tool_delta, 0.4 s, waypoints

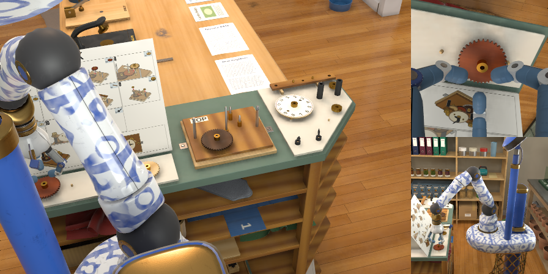R -438 824 831, 1 100 0, -99 1 11, 32, tips 0 -24 132, 21 12 132, -20 12 132. Base. Camera 1788, -3 65 76, 100 5 0

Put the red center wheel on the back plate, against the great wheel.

R505502519500500500490t500505500i496498500m504498500 B500500500
